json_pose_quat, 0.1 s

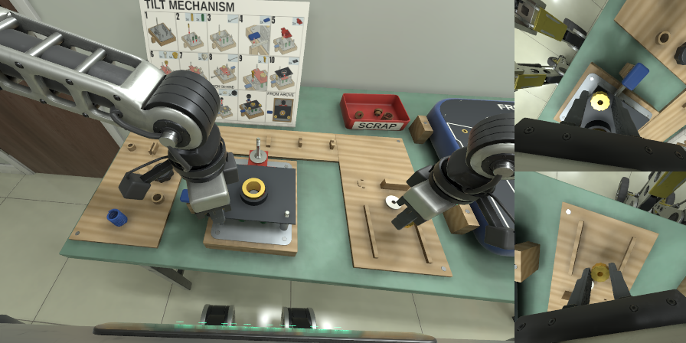R 295 -281 58, 0 0 -100, -44 90 0, 29. L 291 81 106, 0 0 -100, 95 32 0, 40. Base. Head 2 55. Camera 112 2 467, 57 2 -82, 3 -100 0
{"right": {"position": [0.295, -0.281, 0.058], "rotation": [0.000, 0.227, -0.974, -0.001], "gripper": 0.029}, "left": {"position": [0.291, 0.081, 0.106], "rotation": [0.000, 0.581, 0.814, 0.001], "gripper": 0.040}, "base": [0.000, 0.000, 0.000], "head": [0.028, 0.960]}

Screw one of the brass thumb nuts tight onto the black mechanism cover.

{"right": {"gripper": 0.000}, "left": {"position": [0.291, 0.081, 0.105], "rotation": [0.000, 0.365, 0.931, 0.001]}, "head": [0.030, 0.958]}
